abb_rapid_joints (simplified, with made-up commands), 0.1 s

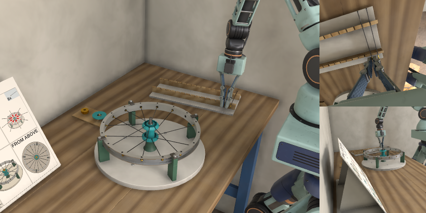R joints 31 42 -8 113 22 35 -156, 371 -228 44, -3 17 -98, -99 -16 0, 5. Torso joints 357. Base. Camera -19 967 752, 42 -75 -51, -86 -51 3
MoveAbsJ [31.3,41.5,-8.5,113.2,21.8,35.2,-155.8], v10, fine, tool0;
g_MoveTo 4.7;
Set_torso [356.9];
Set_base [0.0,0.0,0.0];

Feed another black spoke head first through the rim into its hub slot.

MoveAbsJ [31.2,41.1,-8.6,113.3,21.6,35.5,-155.7], v20, fine, tool0;
g_MoveTo 0.0;
Set_base [0.1,0.0,0.0];
